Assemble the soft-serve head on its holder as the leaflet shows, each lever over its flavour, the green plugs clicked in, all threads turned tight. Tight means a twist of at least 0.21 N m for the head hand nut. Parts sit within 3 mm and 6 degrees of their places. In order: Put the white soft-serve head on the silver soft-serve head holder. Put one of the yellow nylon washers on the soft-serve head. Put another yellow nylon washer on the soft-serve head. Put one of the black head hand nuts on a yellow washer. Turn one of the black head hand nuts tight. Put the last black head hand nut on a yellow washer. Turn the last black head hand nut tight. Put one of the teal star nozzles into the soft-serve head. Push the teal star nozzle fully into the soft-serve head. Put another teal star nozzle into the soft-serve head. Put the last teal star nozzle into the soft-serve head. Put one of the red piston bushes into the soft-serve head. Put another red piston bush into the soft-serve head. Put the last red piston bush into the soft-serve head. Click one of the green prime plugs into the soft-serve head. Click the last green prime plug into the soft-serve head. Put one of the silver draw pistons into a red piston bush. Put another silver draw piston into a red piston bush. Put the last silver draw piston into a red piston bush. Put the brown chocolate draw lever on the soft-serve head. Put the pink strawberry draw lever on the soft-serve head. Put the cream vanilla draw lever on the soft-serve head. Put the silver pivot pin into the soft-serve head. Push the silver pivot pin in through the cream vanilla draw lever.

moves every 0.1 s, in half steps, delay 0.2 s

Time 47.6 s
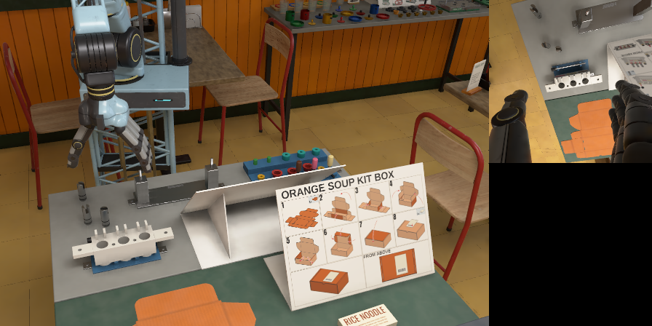C534 R424677511500600500600500509152t500408676i530590678m500590678r470590678e395543604

hold
R500500498
R501500494 B498500500
R502500490 B495500500
R500498488 B493500500
R500498484 B492500500
R501500480 B490500500
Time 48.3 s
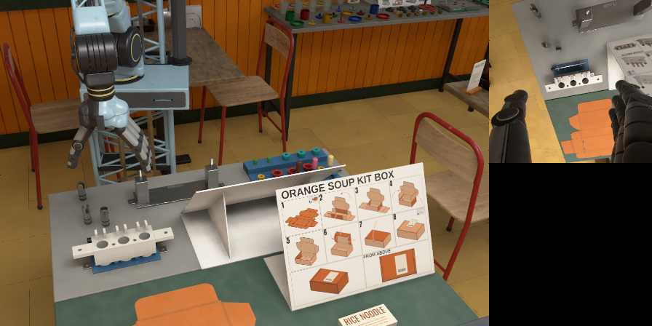C534 R424677511500600500600500509152t500408676i530590678m500590678r470590678e394543604

R503502478 B488500500
R504498474 B487500500
R503498470 B486500500
R501500468 B485500500
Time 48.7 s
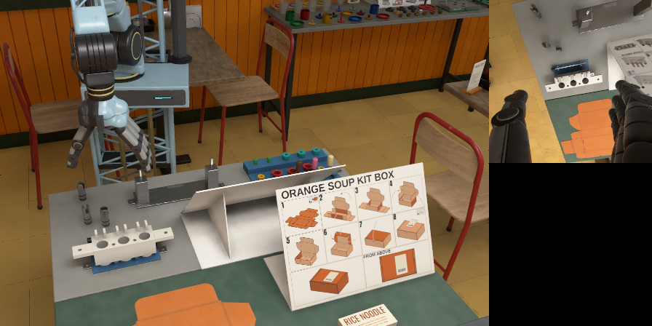C534 R424677511500600500600500509152t500408676i530590678m500590678r470590678e394545605

R501500470 B484500500
R503500470 B484500500
R503502470 B484500500
R503500468 B484500500
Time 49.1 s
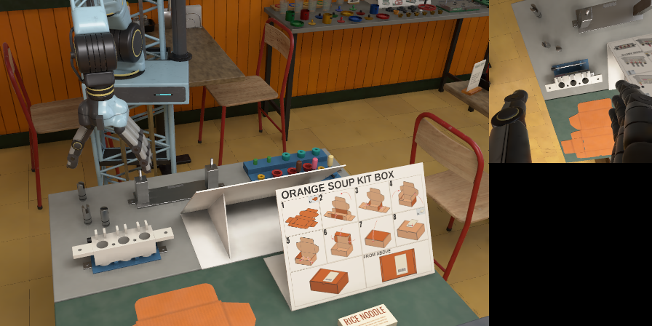C534 R424676511500600500600500509152t500408676i530590678m500590678r470590678e393548606

R503498470 B485500500
R504500474 B486500500
R502500474 B487500500
R501500478 B489500500
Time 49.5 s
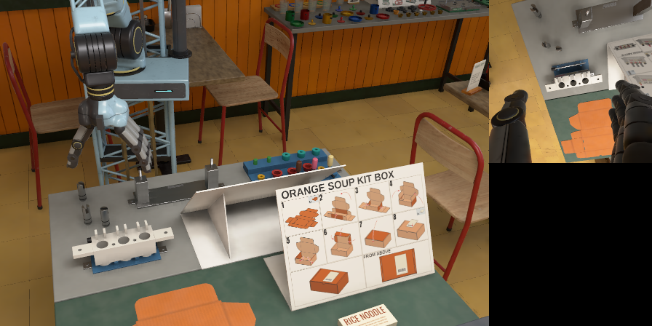C534 R424676511500600500600500509152t500408676i530590678m500590678r470590678e392551608

R501500482 B491500500
R500500484 B492500500
R500500490 B494500500
R501498494 B497500500
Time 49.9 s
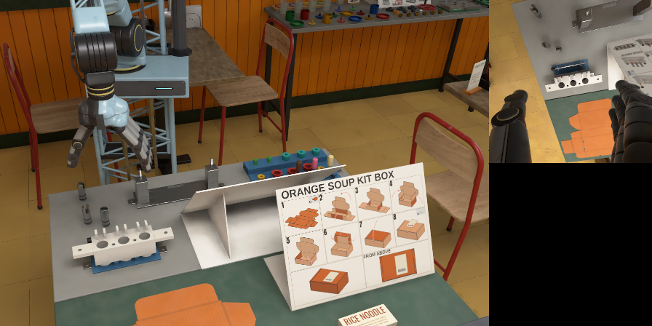C534 R424677511500600500600500509152t500408676i530590678m500590678r470590678e392553609

hold
hold
hold
hold
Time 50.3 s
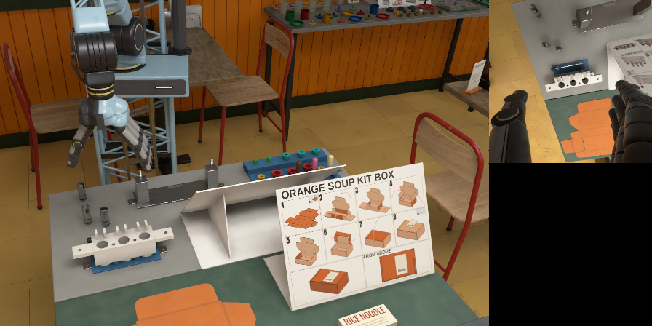C534 R424676511500600500600500509152t500408676i530590678m500590678r470590678e392553609

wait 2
Ri500507497r500507497
Ri500517491r500517491
Ri500523487r500523487
Ri500522486r500522486
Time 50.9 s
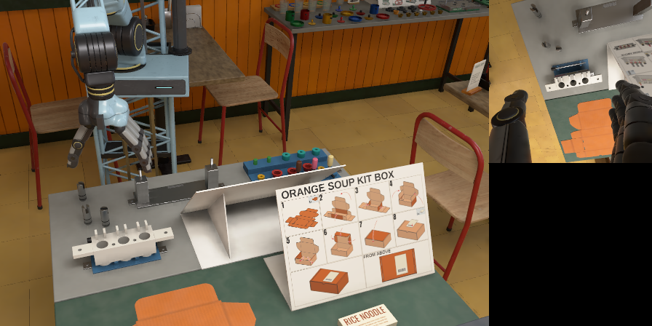C534 R424676511500600500600500509152t500408676i530594677m500590678r470594677e392553609

Ri500516489r500516489
Ri500511492r500511492
Ri500507495r500507495
Ri500505496r500505496
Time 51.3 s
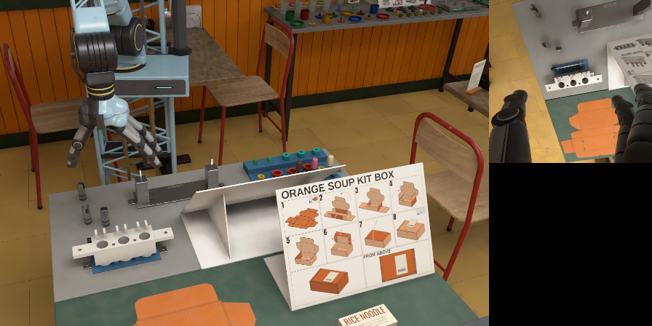C534 R424676511500600500600500509152t500407676i530618662m500590678r470618662e392553609

R500496500t500502500m500498500
R500484498500504500500t500506500m500495500
R500478498500510500500t500509500m500492500
R503498496500522500500t500510500m500490500
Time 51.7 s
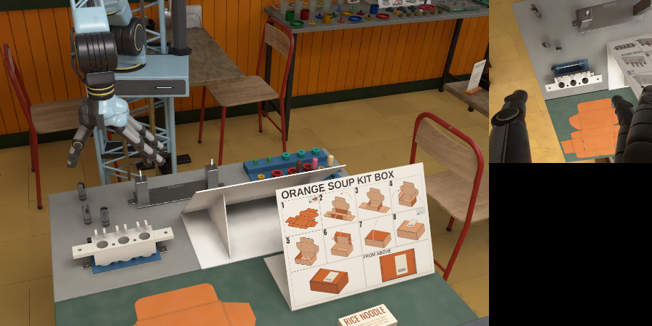C534 R424676511500600500600500509152t500409676i530623658m500589678r470623658e392553610

R503526492500532500500t500510499m500490499
R504542488500536500500t500509499m500490499
R504542490500536500500t500507500m500490500
R504540490500536500500t500506500m500490500
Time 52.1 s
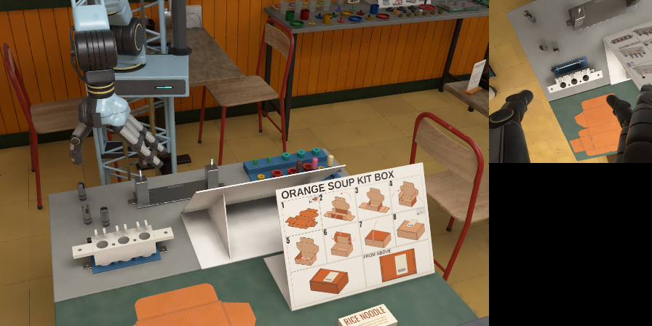C534 R424677510500600500600500491132t500421676i530623659m500576678r470623659e394555608

R504542490500538500500t500506500m500489500
R504544490500538500500t500507500m500488500
R504542490498536500500t500508500m500488500
R503540492498536500500t500508499m500489500
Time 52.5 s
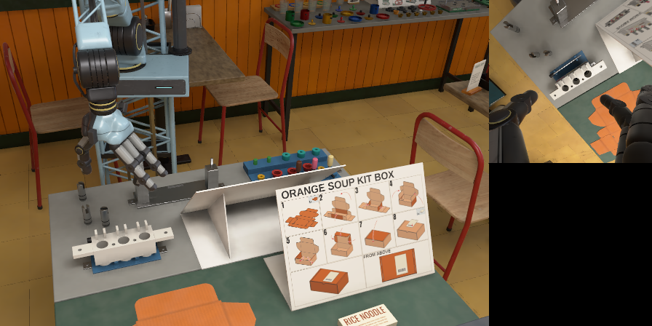C534 R425687508500600501593501463112t500428676i530623659m500563678r470623659e398558602

R503542492500536500500t500509500m500495500
R504540490500536500500t500509500m500495500
R504540490498536500500t500509500m500496500
R504542490498536500500t500509500
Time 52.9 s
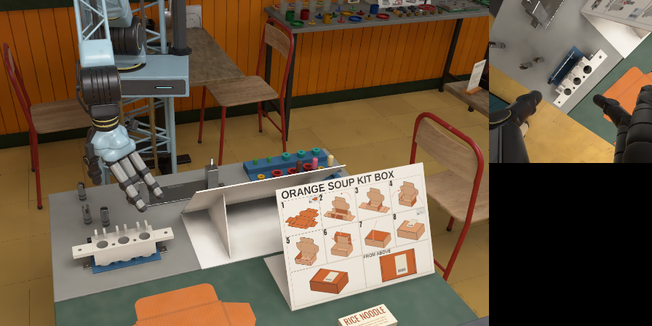C534 R426696506500600501579501439092t500437676i530623659m500552678r470623659e401562598

R504542490500536500500t500498500i500502498r500502498
R504542490500536500500t500504500i500500499m500487499r500500499
R501542492500536500500t500501500i500502498m500499500r500502498
R503542492500536500500t500504500m500502500
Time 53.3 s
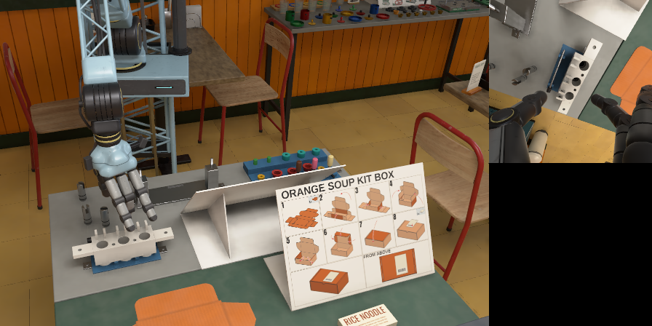C534 R427705503500600500559500419082t500443676i530622659m500549678r470622659e405566593

R504542490498534500500t500505500
R503540494498524500500i500505496r500505496
R500534498500512500500i500505496r500505496
R498520500500504500500i500503497r500503497
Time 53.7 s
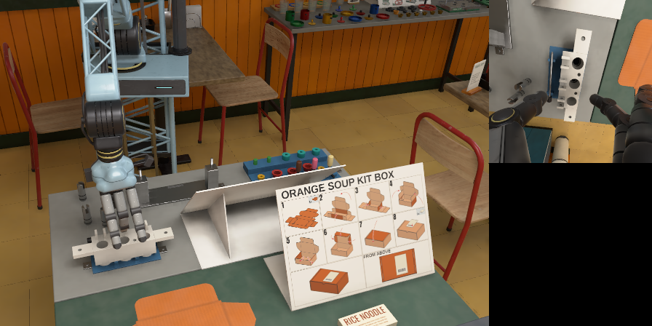C534 R428714501500600500536500407077t500447676i530621660m500548678r470621660e409571589

R500510500
Ri500501499r500501499
Ri500503497r500503497
R500500500
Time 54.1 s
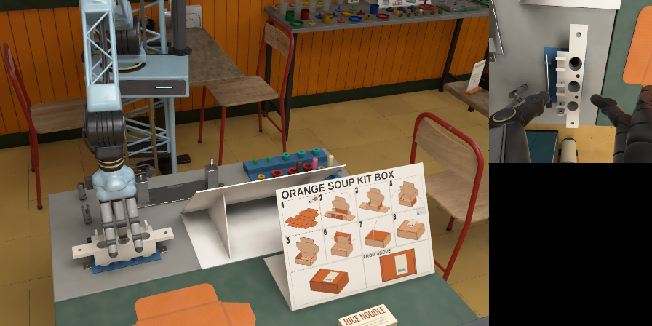C534 R428718501500600500533500406076t500449676i530622659m500548678r470622659e410573587

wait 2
R500522502t500502500i500502498m500499500r500502498
R501544504m500496500
R501560504t500507499i500499500m500489499r500499500
R500560502t500502500i500503497m500498500r500503497
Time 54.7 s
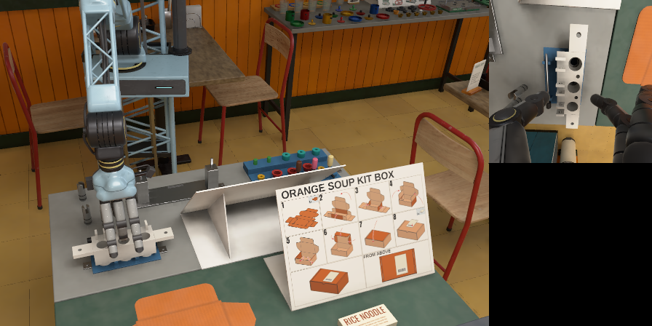C534 R428721502500600500533500406075t500450676i530622660m500548678r470622660e410575586

R500556502i500505496m500503501r500505496
R500544500t500498500i500505496m500505501r500505496
R500524500i500505496r500505496
hold
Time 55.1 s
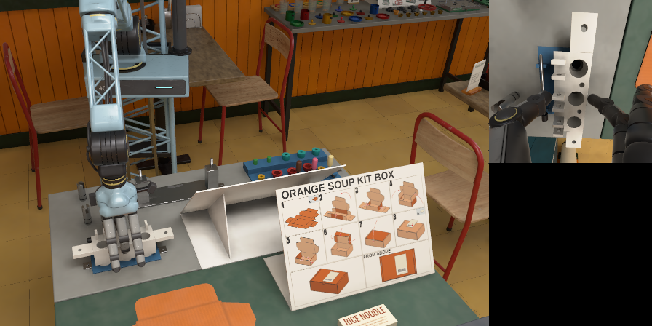C534 R428734502500600500533500406069t500452676i530622660m500545678r470622660e411581581

hold
Rt500502500m500498500
Rt500505500m500495500
hold
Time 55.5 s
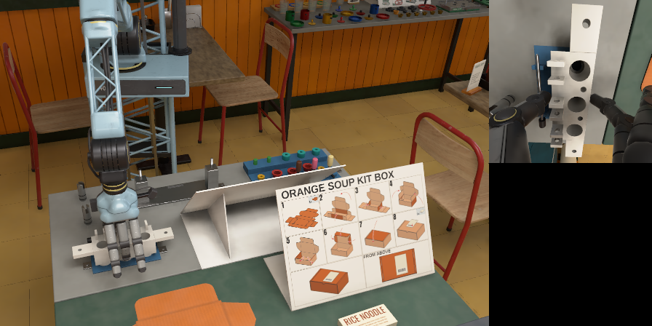C534 R428736502500600500533500406071t500451676i530625657m500546678r470625657e411582580

Rt500505500m500495500
Rt500505500m500495500
Rt500505500m500495500
Rt500505500m500494500
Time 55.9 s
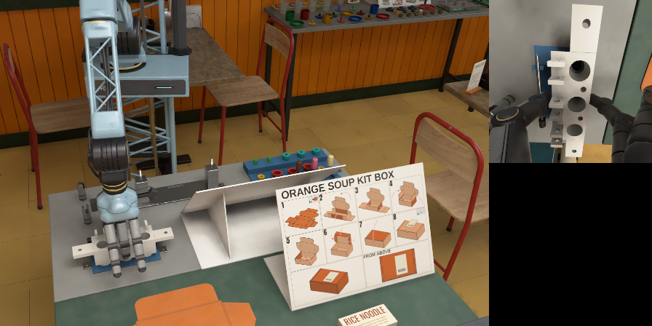C534 R428736502500600500533500406060t500457676i530625657m500540678r470625657e411582580

Rt500501500m500498500
Rt500509498i500497503m500486496r500497503
Rt500517496i500493506m500472492r500493506
R500498500t500524493i500493506m500463487r500493506
R500478502i500492506r500492506
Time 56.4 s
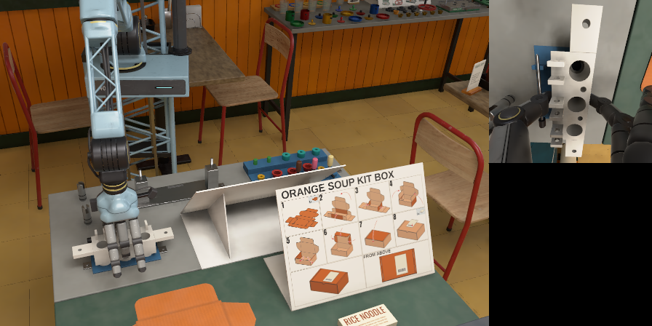C534 R428736502500600500533500406055t500460676i530622659m500537678r470622659e411582580

R501452504t500524493i500492506m500464487r500492506
R506422513i500492506r500492506
R514404526i500492505r500492505
R523406546i500492505r500492505
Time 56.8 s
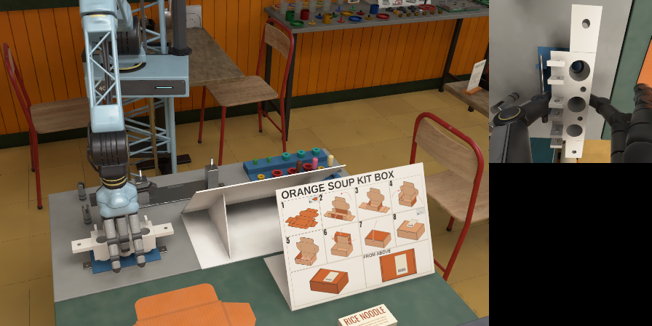C534 R428727503500600500533500406053t500460675i530613667m500537678r470613667e411576585

R531418563i500493504r500493504
R537432575i500492504r500492504
R540442581
R543460588i500494503r500494503
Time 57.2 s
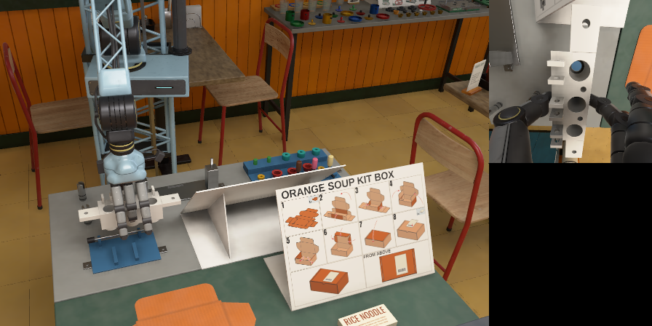C534 R435710516500600499533499406053t500460675i530603672m500537678r470603672e412562599

R546480592i500494503r500494503
R546498594
R546510594
R544520592
